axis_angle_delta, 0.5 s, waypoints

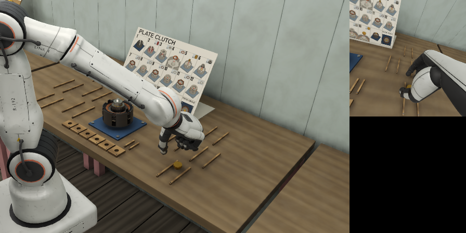R 474 -125 73, 4 30 -95, 99 -14 0, 27, tips 21 33 177, 22 100 178, 9 62 105, -14 57 94, -30 55 84. Base. Camera -298 -812 802, 64 57 -51, 70 -71 7

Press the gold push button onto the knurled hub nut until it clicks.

position: -0.1 -3.5 -2.0; rotation: 0.17 0.00 0.99 14.0; gripper: 2.7; thumb: 0.0 0.0 0.0; index: 0.0 -0.1 0.0; middle: 0.0 0.0 0.0; ring: 0.0 0.0 0.0; little: 0.0 0.0 0.0
base: 0.0 0.0 0.0
